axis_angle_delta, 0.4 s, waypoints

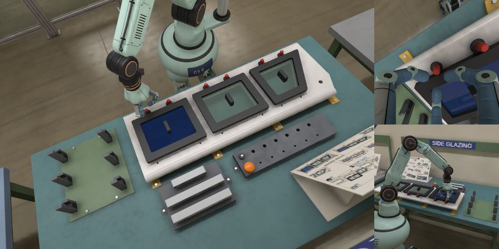R 253 -350 104, 0 0 -100, 88 48 0, 29, tips 0 -23 132, 19 11 132, -19 11 132. Base. Camera 809 -328 866, -46 11 -88, 43 90 -11

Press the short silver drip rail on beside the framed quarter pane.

position: 0.0 0.0 1.7; rotation: 0.76 0.64 -0.14 0.1; gripper: 2.9; thumb: 0.0 -0.1 0.0; index: 0.1 0.0 0.0; middle: 0.0 0.1 0.0
